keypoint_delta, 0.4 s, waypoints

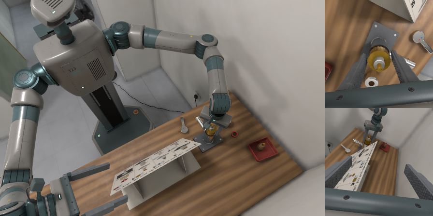R -201 633 115, 78 47 42, 58 -28 -76, 128. L 175 934 416, 0 100 1, -88 0 48, 59. Base. Camera 1078, -7 86 51, 100 8 0

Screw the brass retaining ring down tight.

R500500500500500500500500500 L500500501501501420499501576 B500500500
